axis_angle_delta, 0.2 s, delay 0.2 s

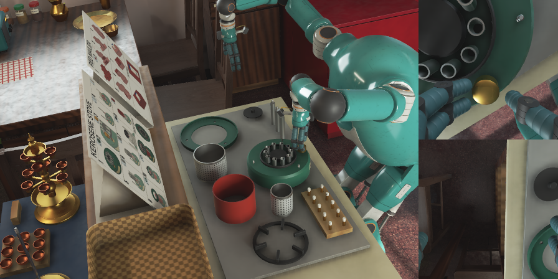R 418 -451 200, 0 0 -100, 0 100 0, 126, tips 0 -75 146, 12 74 147, -12 74 147. L 322 65 107, -1 0 -100, -64 -77 0, 35, tips 0 27 145, 12 -25 147, -12 -26 147. Base. Camera 892 1426 1245, -14 -79 -60, -96 26 -11

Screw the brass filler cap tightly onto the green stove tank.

left position: 0.1 -0.1 0.0; rotation: 0.01 0.00 1.00 52.8; gripper: 3.6; thumb: 0.0 -0.1 0.0; index: 0.0 0.0 0.0; middle: 0.0 0.0 0.0
base: 0.0 0.0 0.0
